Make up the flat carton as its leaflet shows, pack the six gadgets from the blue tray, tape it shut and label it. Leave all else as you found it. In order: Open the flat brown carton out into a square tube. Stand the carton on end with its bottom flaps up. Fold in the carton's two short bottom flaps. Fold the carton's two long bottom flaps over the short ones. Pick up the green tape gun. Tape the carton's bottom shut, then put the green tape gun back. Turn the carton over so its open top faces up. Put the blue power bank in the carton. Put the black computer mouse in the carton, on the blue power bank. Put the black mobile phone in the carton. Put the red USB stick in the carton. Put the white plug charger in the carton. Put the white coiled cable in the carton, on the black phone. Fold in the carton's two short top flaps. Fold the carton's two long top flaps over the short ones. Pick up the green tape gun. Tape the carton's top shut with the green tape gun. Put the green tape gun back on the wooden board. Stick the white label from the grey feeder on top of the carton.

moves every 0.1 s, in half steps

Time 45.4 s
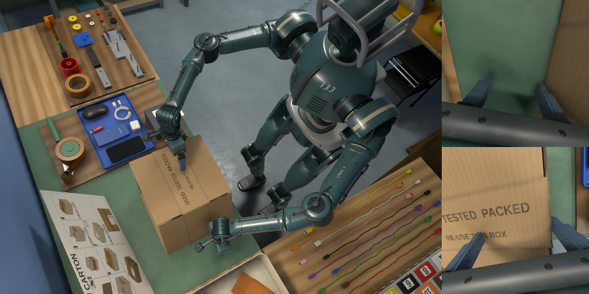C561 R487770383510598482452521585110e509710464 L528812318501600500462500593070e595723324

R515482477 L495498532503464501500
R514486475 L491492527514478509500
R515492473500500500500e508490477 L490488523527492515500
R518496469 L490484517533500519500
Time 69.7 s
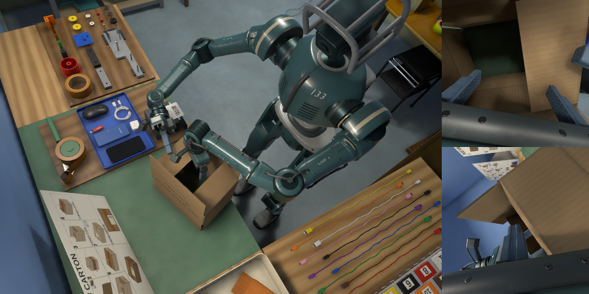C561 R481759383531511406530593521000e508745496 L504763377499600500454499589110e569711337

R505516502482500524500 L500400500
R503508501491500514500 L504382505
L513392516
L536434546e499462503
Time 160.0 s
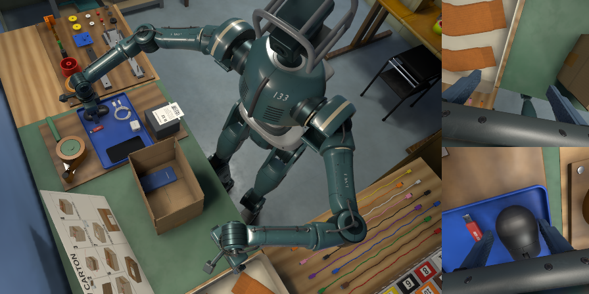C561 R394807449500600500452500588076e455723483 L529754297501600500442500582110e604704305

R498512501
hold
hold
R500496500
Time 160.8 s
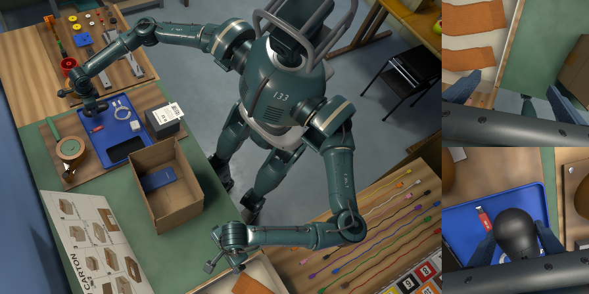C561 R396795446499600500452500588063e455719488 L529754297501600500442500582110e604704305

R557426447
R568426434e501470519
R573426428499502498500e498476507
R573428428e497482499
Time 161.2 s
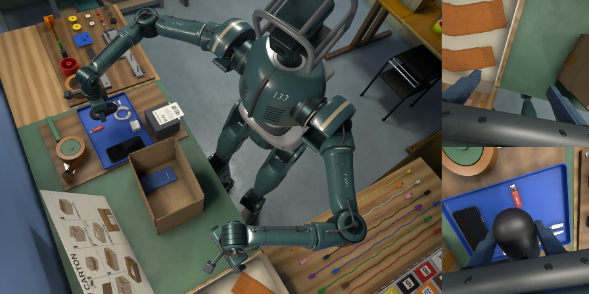C561 R409781434499600500452500588063e455713492 L529754297501600500442500582110e604704305

R573428428e492482486
R574430427500500500500
R578438426
R581450423500502500500
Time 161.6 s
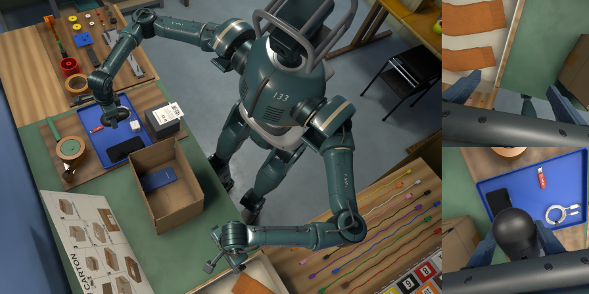C561 R427765416499600500453500588063e453710488 L529754297501600500442500582110e604704305

R583466417
R586478414
R589484415e488502427
R591484414e492502419
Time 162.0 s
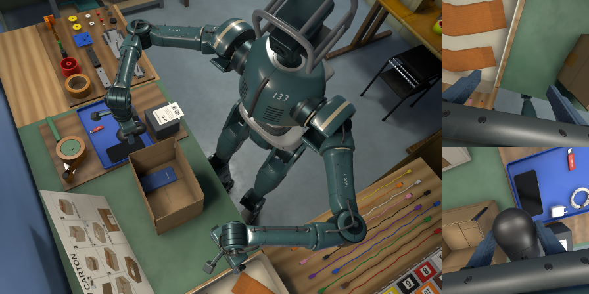C561 R446760397500600500453499588063e450711475 L529754297501600500442500582110e604704305

R591484414500502500500e496502413
R590488413e502502407
R589492415497502499500e508502406
R585494421497502499500
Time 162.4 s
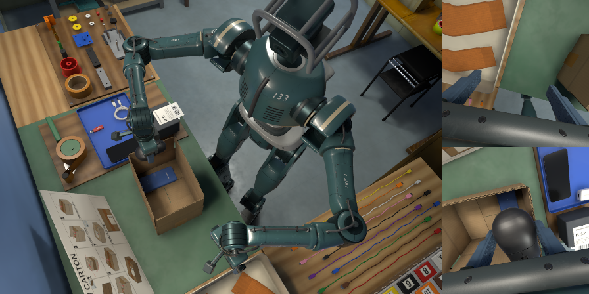C561 R463758381500600500454500589063e450712455 L529754297501600500442500582110e604704305

R554496451
hold
R498500501
hold
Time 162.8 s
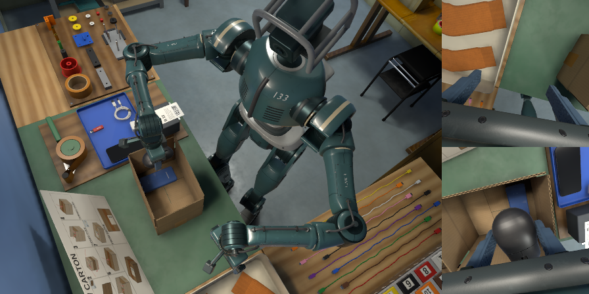C561 R470757375500600500455500589063e451712447 L529754297501600500442500582110e604704305

R500500500
hold
R500520500
R498558501
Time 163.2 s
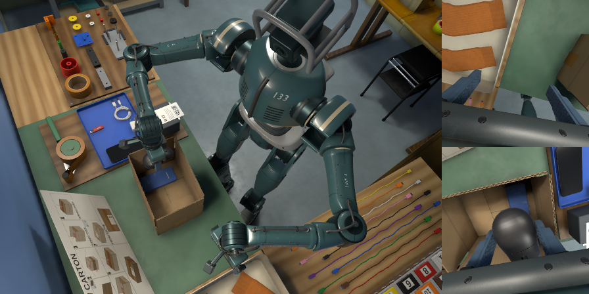C561 R470761374500600500455500589063e452713448 L529754297501600500442500582110e604704305

R497588503
R494602507
R495606509
R495606509e509540507
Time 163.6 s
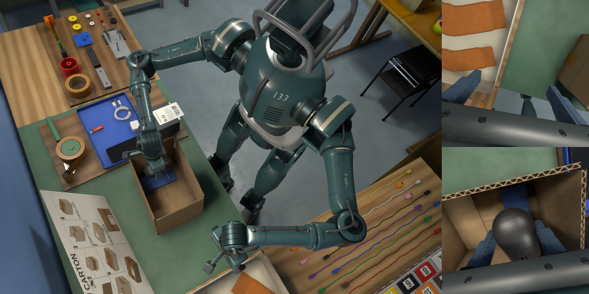C561 R468783376500600500455500589063e453722450 L529754297501600500442500582110e604704305

R497606508e510536504
R497604508
R498586507
R497558503
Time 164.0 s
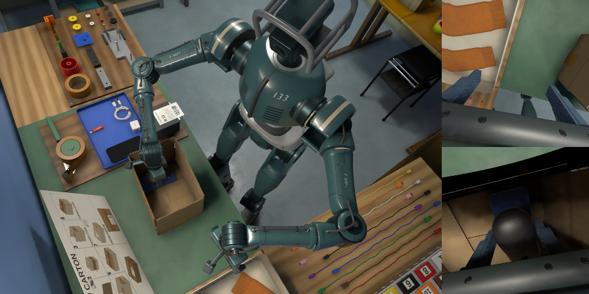C561 R468803377500600500455500589063e456731450 L529754297501600500442500582110e604704305

R500530500500500500510
R500510500500500500507
hold
hold
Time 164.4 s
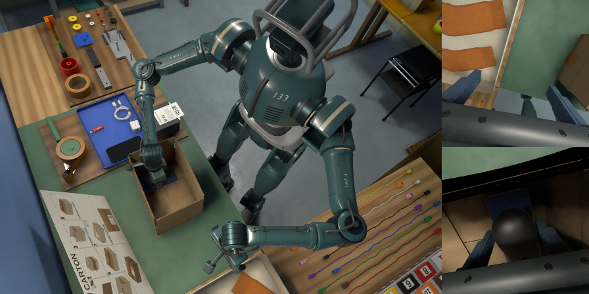C561 R468806377500600500455500589070e457733450 L529754297501600500442500582110e604704305

R502476499
R502436499
R500400496
R503382492e483448496
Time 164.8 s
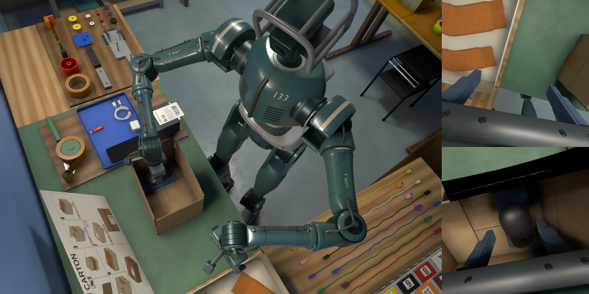C561 R468790376500600499455500589070e455728451 L529754297501600500442500582110e604704305

R504376490e485442489
R506376489e488442485
R505384502502500499508e490450496
R500394522
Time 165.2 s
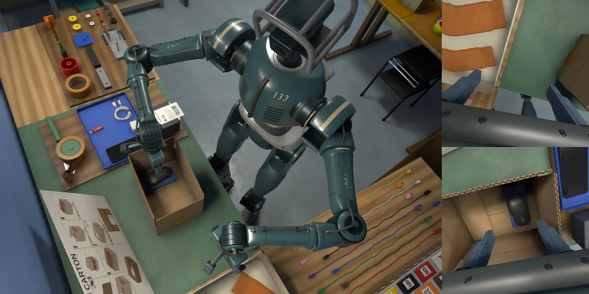C561 R469764376500600500455500589076e452716449 L529754297501600500442500582110e604704305

R491418553500498500500
R483444586
R465476602502498499500
R443502596502496499500
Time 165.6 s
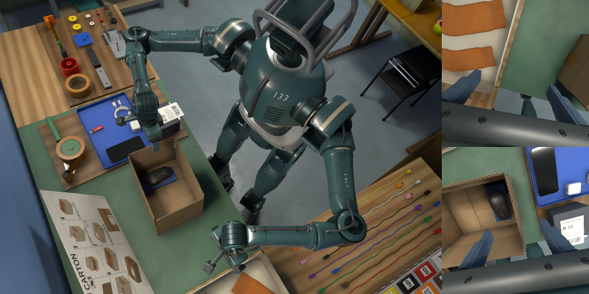C561 R464754394500600500453500588078e449710465 L529754297501600500442500582110e604704305

R426528579
R417548563502496499500
R416568544
R423586522500498500500
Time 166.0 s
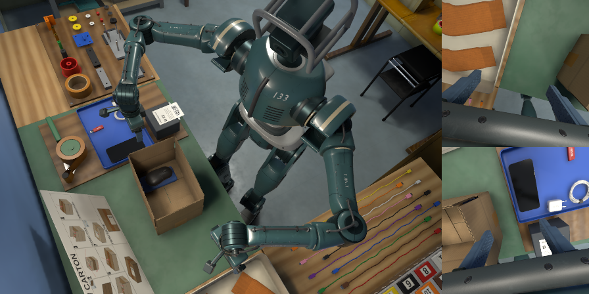C561 R446766406500600500451500587078e452712481 L529754297501600500442500582110e604704305

R428600507500498500500e503524497
R429604500e500522485
R435606498501498502500
R445610498
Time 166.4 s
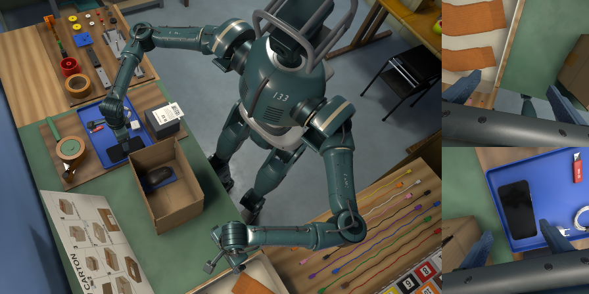C561 R431788407500600501450500587078e452718479 L529754297501600500442500582110e604704305

R461588498498498501500
R482542498498498501500
hold
hold
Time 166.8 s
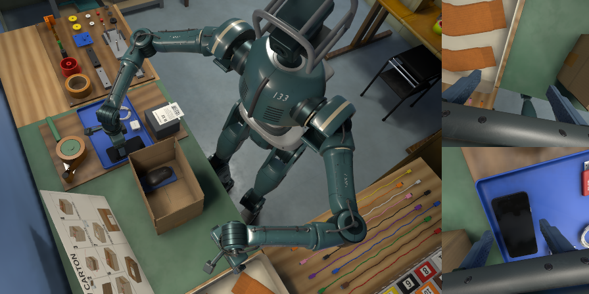C561 R428797407500600500449500586078e453722476 L529754297501600500442500582110e604704305

hold
R515526516500500500490
R530550531
R524554527
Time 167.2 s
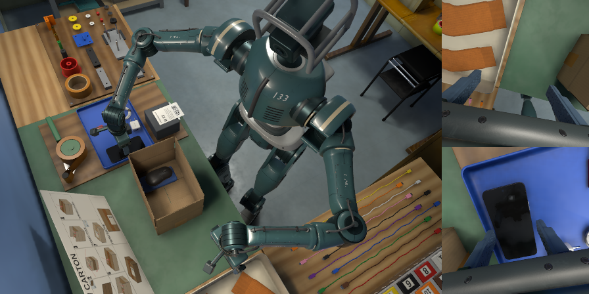C561 R432804411500600500449500586068e453724479 L529754297501600500442500582110e604704305

R507542512
R493526514
R485506521500500500514
R482490514
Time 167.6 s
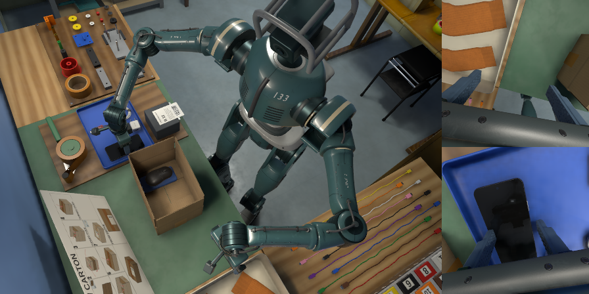C561 R430807415500600499449501586074e454725481 L529754297501600500442500582110e604704305

R484474491
R484462476
R487464477
R490478487
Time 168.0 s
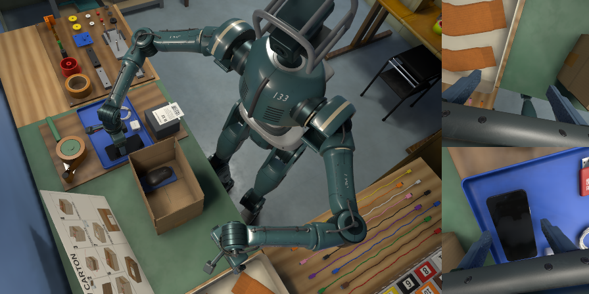C561 R427800411500600500449500586082e453724478 L529754297501600500442500582110e604704305

R497492497
hold
hold
R502520495
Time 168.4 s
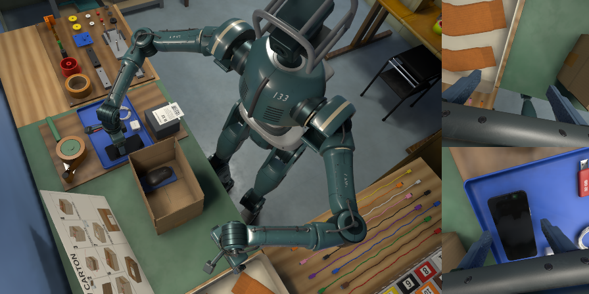C561 R427800410500600500449500586082e453723478 L529754297501600500442500582110e604704305

R503540490
R502546493
R499538498500500500478e501510487
R500522500
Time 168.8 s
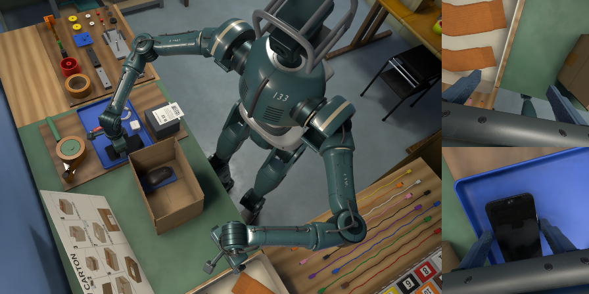C561 R427808409500600500449500586081e454727475 L529754297501600500442500582110e604704305

hold
hold
R500496500
R500470500
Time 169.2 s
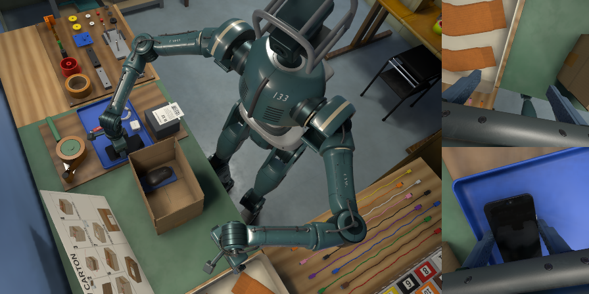C561 R427809409500600500449500586072e454727475 L529754297501600500442500582110e604704305

R502440499
R515420494
R530414490500502500500
R545406484
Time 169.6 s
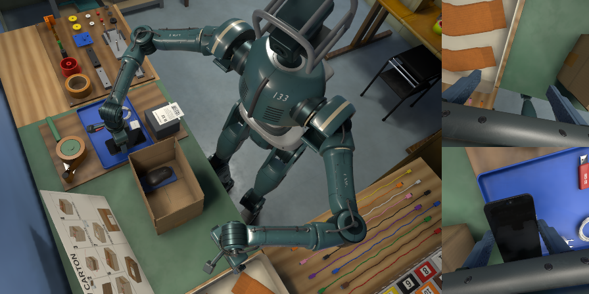C561 R430794408500600499450500586072e453721479 L529754297501600500442500582110e604704305

R557404482
R563402479e493466498
R565402479502502499500
R564404477
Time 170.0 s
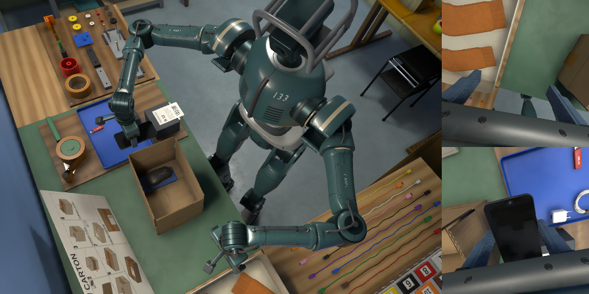C561 R445770403499600500450500587072e451715479 L529754297501600500442500582110e604704305

R566412472499502498500
R570430453
R572452437500502500500
R575466423e496490409
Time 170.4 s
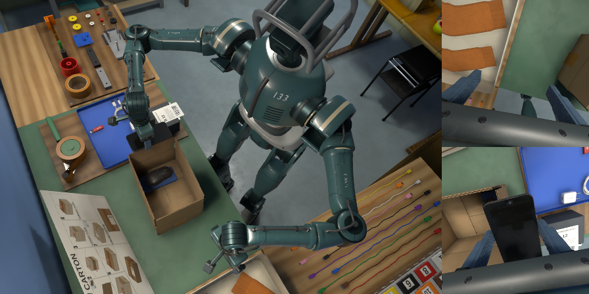C561 R460756392500600500452500588072e450712469 L529754297501600500442500582110e604704305

R576476414500504500500
R571484407
R560494403
R547504397498502501500
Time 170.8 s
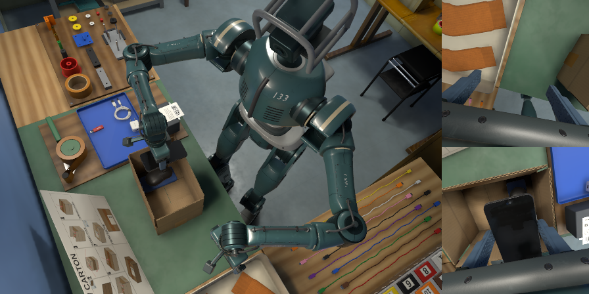C561 R474754372500600501453499588072e452711446 L529754297501600500442500582110e604704305

R534514392
R528520388498502501500e546496398
R524522393
R512512433498502501500
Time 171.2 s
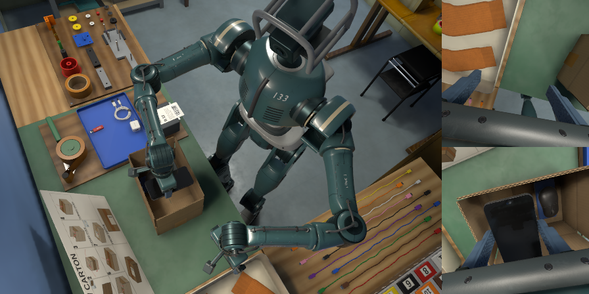C561 R480758349500600501455499589072e461711424 L529754297501600500442500582110e604705305

R504504477
hold
hold
hold
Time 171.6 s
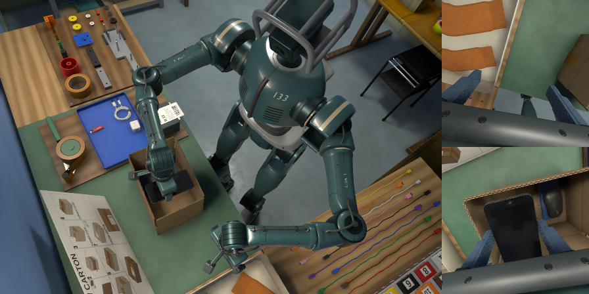C561 R480758348499600500455500589072e462711421 L529754297501600500442500582110e604705305

hold
R502542499
R507584495
R508608493
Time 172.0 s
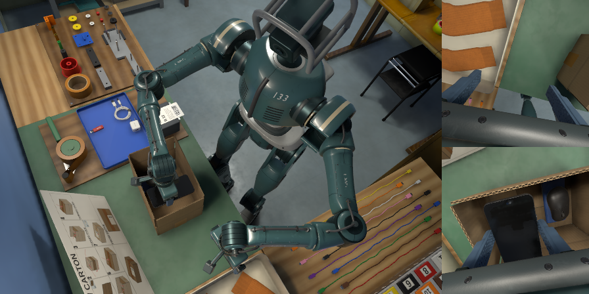C561 R481770347499600500455500589072e463716421 L529754297501600500442500582110e604705305

R505610491
R503612492499498498500e521550494
R505612491e526546490
R504610494500500500500e530546488
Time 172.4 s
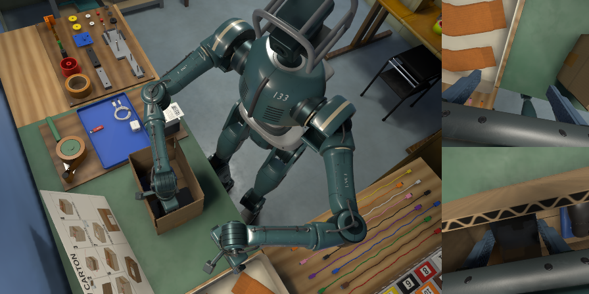C561 R482795345500600500455500589072e468727419 L529754297501600500442500582110e604704305

R504606494e532546489
R503578497
R502548499500500500510
R500520500498500501507
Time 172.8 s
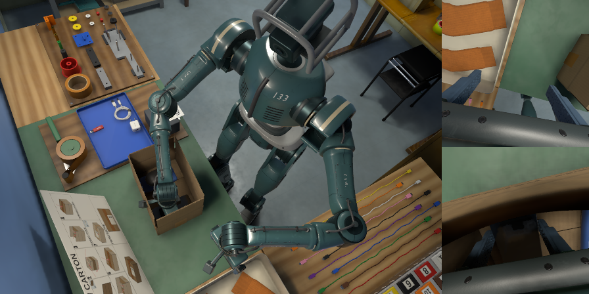C561 R483810345500600500455500589078e474735417 L529754297501600500442500582110e604704305

hold
R498500501500500500500
R500492500
R500458500
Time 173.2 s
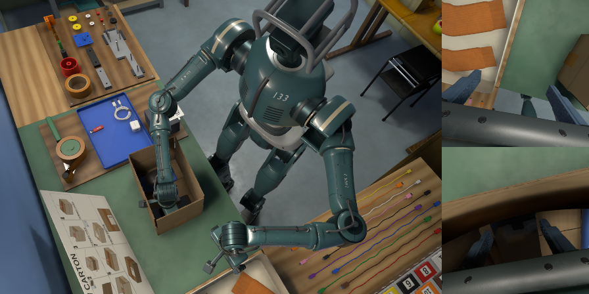C561 R483809345500600500455500589079e474735417 L529754297501600500442500582110e604704305

R500420500
R497394503
R497384508e467444509
R495380509e471440507
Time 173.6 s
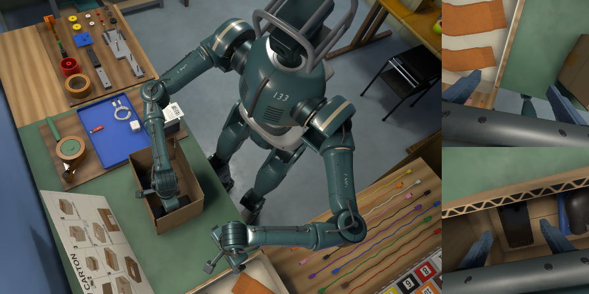C561 R482785346500600499455500589079e467726420 L529754297501600500442500582110e604704305

R495380509e475442508
R492382512e479444506
R486390519502500499460
R464412540502498499460
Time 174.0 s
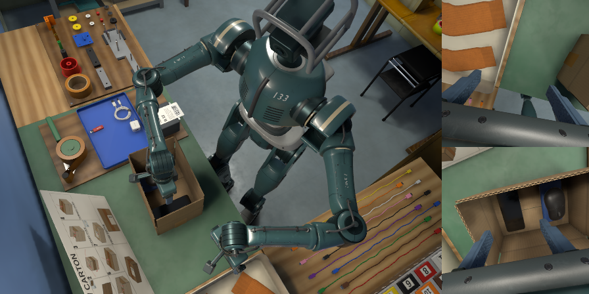C561 R479761350500600500454500589075e462714422 L529754297501600500442500582110e604704305

R442440564502496499460
R426462579500494500460
R421478583500494500466
R419496584502496499500e467496591
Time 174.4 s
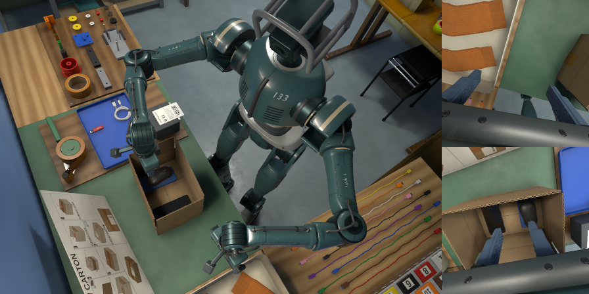C561 R463753367500600499451500587039e454710439 L529754297501600500442500582110e604704305

R417512584502496499500e474500592
R417518584502496499500e480500592
R416520587502496499500
R418520586502496499500
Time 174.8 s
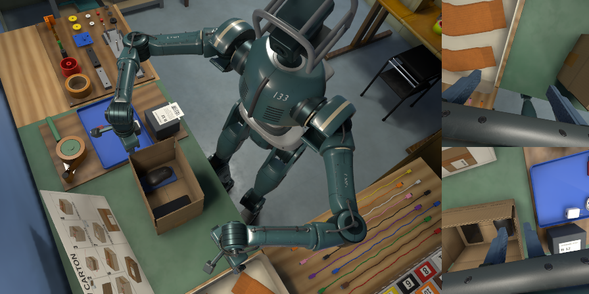C561 R445757386500600500448500586028e450710458 L529754297501600500442500582110e604704305

R419524584500496500500
R420536581500496500500
R423548578
R428558574500498500500
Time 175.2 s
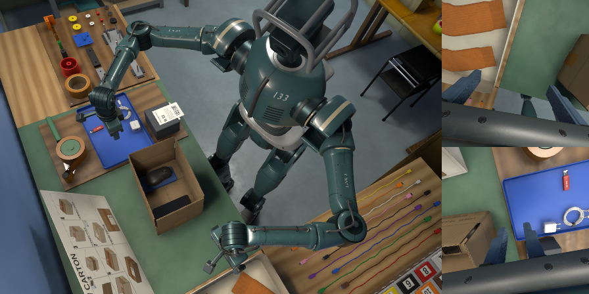C561 R431764401500600500446501584028e450712474 L529754297501600500442500582110e604704305

R429566571500498500500
R429568571503498501500e508506536
R431568570501498502500
R431568570500496500500
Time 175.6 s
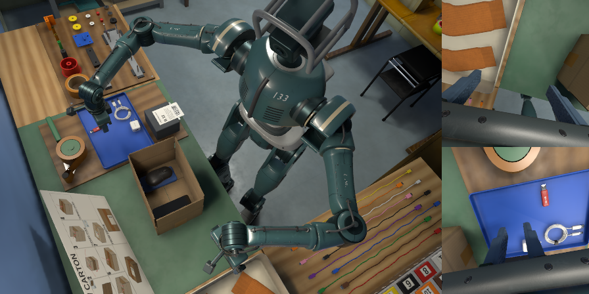C561 R414781419500600500445500583028e452714482 L529754297501600500442500582110e604704305

R432570572
R438574561500498500500
R451574550
R472548528
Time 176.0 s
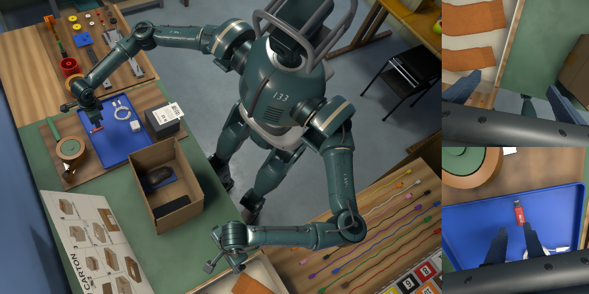C561 R402796432501600500444500583028e453720483 L529754297501600500442500582110e604704305

hold
R499500498
hold
R499504498
